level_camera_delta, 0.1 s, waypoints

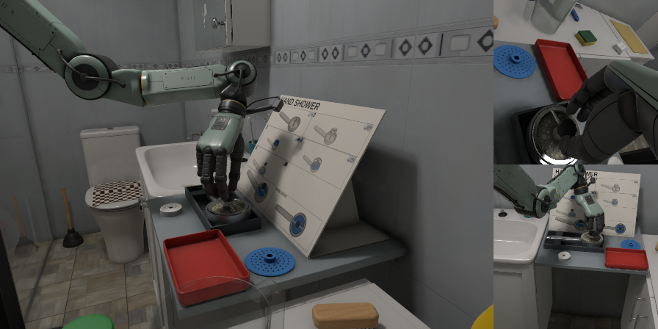R -51 255 695, 0 100 0, -46 0 -89, 33, tips 20 30 149, 30 82 150, 8 82 150, -13 48 80. Base. Camera 342, -1 28 96, 100 2 0

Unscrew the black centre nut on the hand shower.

R500507501500522500501t500500500i501500500m500500500r499500500 B500500500
